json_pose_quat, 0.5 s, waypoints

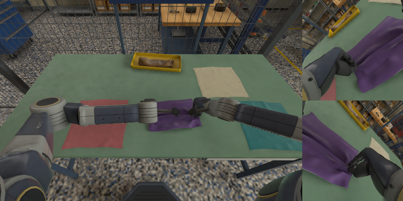R 474 -225 873, 2 0 -100, 99 12 2, 0, tips 16 36 125, 21 50 125, 6 48 126, -12 47 121, -28 49 109. L 465 -5 874, 2 0 -100, -100 3 -2, 0, tips 14 -38 125, 20 -51 126, 2 -48 126, -12 -46 122, -28 -49 109. Base. Head 0 52. Camera 109 -1 1451, 61 0 -79, 0 -100 0
{"right": {"position": [0.474, -0.225, 0.873], "rotation": [0.006, 0.665, 0.747, 0.006], "gripper": 0.000, "thumb": [0.016, 0.036, 0.125], "index": [0.021, 0.050, 0.125], "middle": [0.006, 0.048, 0.126], "ring": [-0.012, 0.047, 0.121], "little": [-0.028, 0.049, 0.109]}, "left": {"position": [0.465, -0.005, 0.874], "rotation": [0.007, -0.698, 0.716, -0.004], "gripper": 0.000, "thumb": [0.014, -0.038, 0.125], "index": [0.020, -0.051, 0.126], "middle": [0.002, -0.048, 0.126], "ring": [-0.012, -0.046, 0.122], "little": [-0.028, -0.049, 0.109]}, "base": [0.000, 0.000, 0.000], "head": [-0.001, 0.909]}

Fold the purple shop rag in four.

{"right": {"position": [0.475, -0.224, 0.920], "rotation": [0.010, 0.665, 0.747, 0.009], "thumb": [0.019, 0.069, 0.110], "index": [0.019, 0.030, 0.116], "middle": [0.005, 0.038, 0.120], "little": [-0.027, 0.049, 0.109]}, "left": {"position": [0.466, -0.007, 0.923], "rotation": [0.013, -0.698, 0.716, -0.011], "thumb": [0.020, -0.072, 0.109], "index": [0.019, -0.033, 0.118], "middle": [0.005, -0.038, 0.121], "ring": [-0.012, -0.047, 0.122], "little": [-0.028, -0.050, 0.109]}}
